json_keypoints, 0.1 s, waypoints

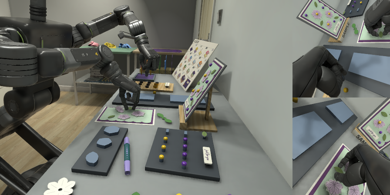R 490 -54 19, 0 0 -100, 93 36 0, 4, tips 15 34 125, 16 61 126, 7 43 67, -10 41 60, -21 40 54. L 503 138 113, 0 -1 -100, -82 57 0, 0, tips 21 -44 80, 18 -46 124, 7 -44 75, -10 -40 66, -22 -39 60. Base. Camera 763 -785 325, -26 91 -32, 96 28 3
{"right": {"points": [490.2, -54.2, 139.4, 479.3, -58.4, 19.4, 501.4, -49.8, 19.4], "thumb": [15.0, 33.5, 125.1], "index": [15.6, 61.0, 125.9], "middle": [6.7, 43.5, 66.6], "ring": [-9.6, 41.5, 59.5], "little": [-21.4, 40.0, 54.1]}, "left": {"points": [502.8, 138.7, 232.7, 494.8, 143.7, 112.7, 511.2, 132.3, 112.8], "thumb": [20.7, -44.0, 80.4], "index": [17.7, -45.6, 123.7], "middle": [6.7, -43.6, 74.8], "ring": [-9.9, -39.9, 66.3], "little": [-22.4, -38.6, 59.7]}, "base": [0.0, 0.0, 0.000]}

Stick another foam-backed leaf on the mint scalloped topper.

{"right": {"points": [490.1, -54.7, 139.3, 477.5, -59.4, 19.3, 502.2, -49.9, 19.3], "thumb": [15.0, 30.9, 125.2], "index": [15.5, 62.3, 126.2], "middle": [6.6, 43.5, 66.4], "ring": [-9.7, 41.5, 59.3], "little": [-21.1, 40.0, 54.1]}, "left": {"points": [501.6, 138.8, 233.3, 494.4, 143.7, 113.2, 510.7, 132.2, 113.4], "thumb": [20.7, -44.5, 80.5], "index": [17.3, -47.6, 124.3], "middle": [6.7, -43.7, 74.9], "ring": [-9.4, -40.3, 66.6], "little": [-22.4, -38.3, 59.5]}, "base": [-0.1, 0.2, 0.000]}
